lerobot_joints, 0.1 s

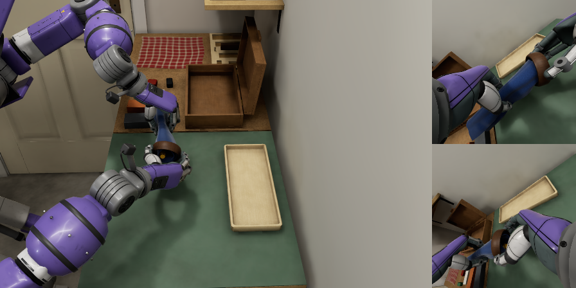R joints 100 58 -58 109 -83 40 -98, 564 -66 973, -10 97 -24, 93 0 -37, 65, tips 14 10 125, 21 89 126, 4 91 126, -13 85 122. L joints 151 29 -101 108 74 -80 82, 554 41 954, 0 4 -100, -100 -3 0, 10, tips 17 -29 125, 20 -57 126, 4 -52 125, -13 -49 123. Torso joints 283. Base. Camera 649 -789 1634, 4 75 -66, 100 -4 2
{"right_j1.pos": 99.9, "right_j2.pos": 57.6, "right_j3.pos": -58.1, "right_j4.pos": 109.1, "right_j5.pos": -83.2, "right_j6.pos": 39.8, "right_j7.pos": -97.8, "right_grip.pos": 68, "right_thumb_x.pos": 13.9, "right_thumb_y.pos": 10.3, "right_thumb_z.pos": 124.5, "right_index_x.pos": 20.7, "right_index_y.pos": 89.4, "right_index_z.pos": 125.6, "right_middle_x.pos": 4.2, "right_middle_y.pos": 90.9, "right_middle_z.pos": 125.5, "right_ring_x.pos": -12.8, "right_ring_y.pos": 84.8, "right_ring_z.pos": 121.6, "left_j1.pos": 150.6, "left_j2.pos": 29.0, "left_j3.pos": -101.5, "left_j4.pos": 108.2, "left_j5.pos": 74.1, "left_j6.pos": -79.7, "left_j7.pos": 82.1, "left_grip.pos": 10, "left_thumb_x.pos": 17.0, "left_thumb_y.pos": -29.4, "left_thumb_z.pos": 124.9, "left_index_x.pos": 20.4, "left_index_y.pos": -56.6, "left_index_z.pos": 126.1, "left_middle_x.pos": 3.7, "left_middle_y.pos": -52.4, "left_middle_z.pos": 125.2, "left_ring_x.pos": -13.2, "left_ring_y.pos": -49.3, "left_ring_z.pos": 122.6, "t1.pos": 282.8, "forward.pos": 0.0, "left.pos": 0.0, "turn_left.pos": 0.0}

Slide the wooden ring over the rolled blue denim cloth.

{"right_j1.pos": 108.2, "right_j2.pos": 53.4, "right_j3.pos": -61.8, "right_j4.pos": 105.8, "right_j5.pos": -84.3, "right_j6.pos": 50.1, "right_j7.pos": -99.7, "right_grip.pos": 52, "right_thumb_x.pos": 15.0, "right_thumb_y.pos": 25.3, "right_thumb_z.pos": 123.5, "right_index_x.pos": 20.6, "right_index_y.pos": 81.4, "right_index_z.pos": 125.6, "right_middle_x.pos": 4.1, "right_middle_y.pos": 84.7, "right_middle_z.pos": 124.8, "right_ring_x.pos": -12.8, "right_ring_y.pos": 84.6, "right_ring_z.pos": 121.6, "left_j1.pos": 150.8, "left_j2.pos": 29.0, "left_j3.pos": -101.3, "left_j4.pos": 108.2, "left_j5.pos": 74.3, "left_j6.pos": -79.9, "left_j7.pos": 81.9, "left_grip.pos": 0, "left_thumb_x.pos": 17.0, "left_thumb_y.pos": -51.0, "left_thumb_z.pos": 118.0, "left_index_x.pos": 19.9, "left_index_y.pos": -43.3, "left_index_z.pos": 121.1, "left_middle_x.pos": 4.1, "left_middle_y.pos": -48.1, "left_middle_z.pos": 123.0, "left_ring_x.pos": -12.3, "left_ring_y.pos": -47.6, "left_ring_z.pos": 122.1, "t1.pos": 280.8, "forward.pos": 0.0, "left.pos": 0.0, "turn_left.pos": 0.0}
